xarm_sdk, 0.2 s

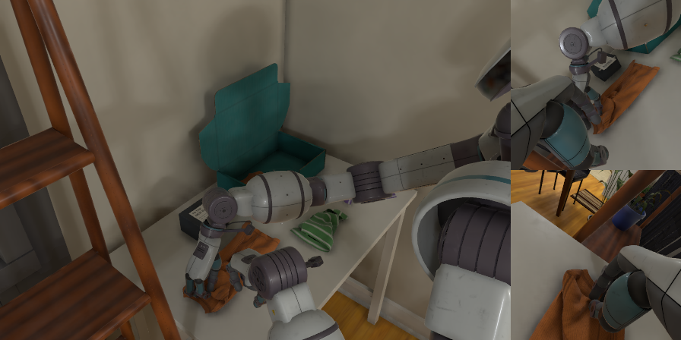R 643 285 22, 1 -10 -100, -9 99 -10, 0, tips 23 54 148, 29 72 152, 6 75 152. L 467 298 166, 9 -2 -100, -97 24 -9, 39, tips 21 -28 153, 30 -88 155, 6 -88 154. Base. Camera 7 776 999, 55 -60 -58, -74 -67 -1
right.set_servo_cartesian([643.2, 284.8, 21.8, -174.5, 0.1, -174.9])
right.set_gripper_position(0)
right.move_thumb(23.0, 54.0, 148.0)
right.move_index(29.5, 71.9, 151.8)
right.move_middle(5.7, 74.7, 152.0)
left.set_servo_cartesian([466.7, 297.6, 165.6, -174.9, -0.1, -104.1])
left.set_gripper_position(281)
left.move_thumb(21.1, -28.3, 153.1)
left.move_index(29.9, -88.1, 154.8)
left.move_middle(5.7, -88.1, 154.5)
base.move(0.0, 0.0, 0.0)

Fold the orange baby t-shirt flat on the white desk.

right.set_servo_cartesian([642.8, 284.2, 22.9, -174.2, 0.1, -174.9])
right.move_thumb(24.0, 62.0, 146.0)
right.move_index(29.5, 63.9, 149.7)
right.move_middle(5.7, 72.4, 152.0)
left.set_servo_cartesian([466.8, 297.7, 165.6, -174.9, -0.2, -104.1])
left.set_gripper_position(280)
left.move_thumb(21.3, -28.2, 153.1)
left.move_middle(5.7, -88.1, 154.4)
base.move(0.1, 0.0, 0.0)
